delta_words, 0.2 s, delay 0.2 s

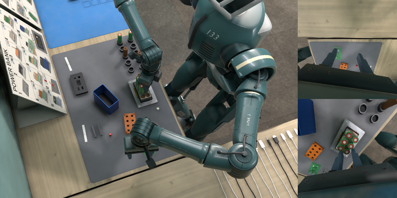R 71 1354 784, 0 100 0, 42 0 91, 26. L 41 1295 472, 0 100 0, -99 0 -14, 62. Base. Camera 1432, 5 88 47, 100 -6 0

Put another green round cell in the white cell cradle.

R left 1 up 24 away 3 tipaway 0 L right 0
